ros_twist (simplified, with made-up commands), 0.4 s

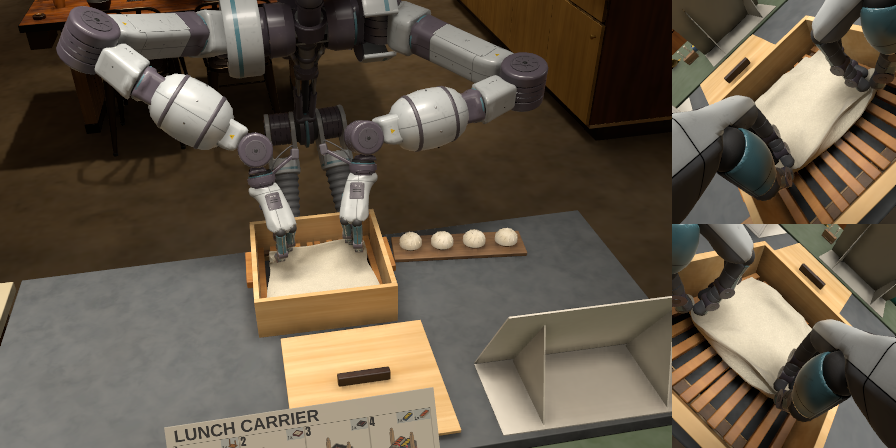R 605 -180 89, -20 -4 -98, 96 18 -20, 3, tips 21 49 152, 30 66 154, 6 78 154. L 613 1 92, -19 6 -98, -93 31 20, 6, tips 21 -48 151, 30 -66 154, 6 -83 154. Base. Camera 2046 -291 1125, -82 14 -56, 20 98 -4

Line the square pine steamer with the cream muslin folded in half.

right_twist: {linear: {x: -0.072, y: 0.001, z: -0.070}, angular: {x: -0.01, y: 0.10, z: 0.02}}
right_gripper: {position: 0.000}
right_thumb: {thumb_x: 0.000, thumb_y: 0.000, thumb_z: 0.000}
right_index: {index_x: 0.000, index_y: 0.000, index_z: 0.000}
right_middle: {middle_x: 0.000, middle_y: 0.000, middle_z: 0.000}
left_twist: {linear: {x: -0.075, y: 0.002, z: -0.072}, angular: {x: 0.04, y: 0.09, z: -0.02}}
left_gripper: {position: 0.000}
left_thumb: {thumb_x: 0.000, thumb_y: 0.000, thumb_z: 0.000}
left_index: {index_x: 0.000, index_y: 0.000, index_z: 0.000}
left_middle: {middle_x: 0.000, middle_y: 0.000, middle_z: 0.000}
cmd_vel: {linear: {x: 0.000, y: 0.000}, angular: {z: 0.000}}
